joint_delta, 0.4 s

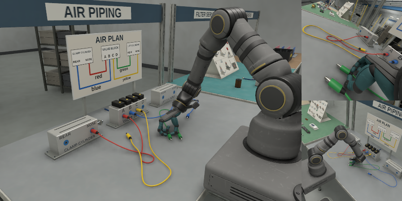R joints 18 43 -7 110 64 53 -115, 422 -26 -3, -24 23 -94, 70 72 0, 3, tips 15 28 90, 15 50 92, 5 36 62. Torso joints 589. Base. Camera -11 650 450, 57 -74 -35, -79 -61 1

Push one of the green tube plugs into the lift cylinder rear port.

R500501500500500500500498t500501499i501496499m500500500
